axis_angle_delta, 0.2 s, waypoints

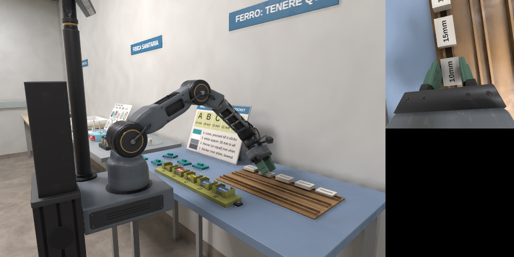R 633 -110 35, 7 -64 -77, -99 -11 0, 39. Base. Camera -182 -823 395, 52 84 -17, 85 -53 -2

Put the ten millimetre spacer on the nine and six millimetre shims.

position: -0.1 0.0 0.4; rotation: -0.40 0.32 -0.86 0.1; gripper: 2.8
